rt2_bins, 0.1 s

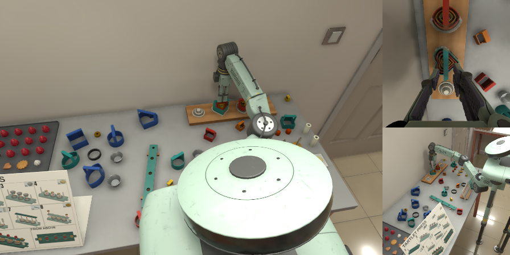R 830 -188 125, 0 0 -100, -100 2 0, 30. Base. Camera -55 132 969, 64 -13 -76, -18 -98 1

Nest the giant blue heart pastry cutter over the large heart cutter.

0 129 145 131 128 128 122 191 128 128 128
